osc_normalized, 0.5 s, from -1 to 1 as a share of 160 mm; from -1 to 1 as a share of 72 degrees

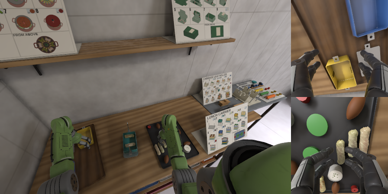R 463 -302 891, 0 0 -100, 0 100 0, 27, tips 18 -22 147, 18 22 146, -18 21 146, -18 -22 147. L 591 286 951, 0 0 -100, 16 99 0, 106, tips 18 62 147, 18 -61 147, -18 -61 147, -18 61 147. Base. Camera 114 -27 1692, 72 -25 -65, -32 -95 0

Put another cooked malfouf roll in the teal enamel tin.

[0.000, -0.099, -0.045, 0.000, 0.000, 0.000, 0.57, 0.000, 0.000, 0.000, 0.000, 0.000, 0.000, 0.000, 0.000, 0.000, 0.000, 0.000, 0.000, 0.000, 0.000, 0.000, 0.000, 0.000, 0.000, -0.68, 0.000, 0.000, 0.000, 0.000, 0.000, 0.000, 0.000, 0.000, 0.000, 0.000, 0.000, 0.000, 0.000, 0.000, 0.000]
